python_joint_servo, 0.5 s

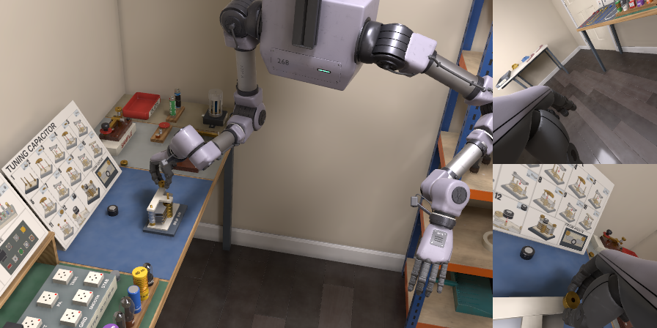R joints -13 -3 110 -40 -106 99, 282 -361 106, 1 0 -100, -31 -95 0, 21, tips 14 29 124, 22 65 125, 5 64 125, -12 42 56, -27 39 51. L joints -46 62 117 12 -31 51, 328 449 126, 0 0 -100, -100 0 0, 96, tips 15 12 123, 26 -105 124, 5 -106 125, -16 -106 122, -40 -102 103. Torso joints 555. Base. Camera 1492 469 1158, -76 -34 -56, -43 90 4
right.servo_j([-0.220, -0.060, 1.921, -0.702, -1.846, 1.732])
right.gripper.move(0.021)
right.move_thumb(0.014, 0.029, 0.124)
right.move_index(0.022, 0.065, 0.125)
right.move_middle(0.005, 0.064, 0.125)
right.move_ring(-0.012, 0.042, 0.056)
right.move_little(-0.027, 0.039, 0.051)
left.servo_j([-0.798, 1.078, 2.049, 0.215, -0.548, 0.890])
left.gripper.move(0.096)
left.move_thumb(0.015, 0.012, 0.123)
left.move_index(0.026, -0.105, 0.124)
left.move_middle(0.005, -0.106, 0.125)
left.move_ring(-0.016, -0.106, 0.122)
left.move_little(-0.040, -0.102, 0.103)
torso.move(0.555)
base.move(0.000, 0.000, 0.000)

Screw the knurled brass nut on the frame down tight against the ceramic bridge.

right.servo_j([-0.200, -0.056, 1.906, -0.695, -1.884, 1.763])
right.gripper.move(0.028)
right.move_thumb(0.014, 0.025, 0.123)
right.move_index(0.022, 0.068, 0.125)
right.move_middle(0.005, 0.068, 0.124)
right.move_ring(-0.012, 0.042, 0.057)
right.move_little(-0.028, 0.038, 0.051)
left.servo_j([-0.799, 1.080, 2.049, 0.215, -0.548, 0.892])
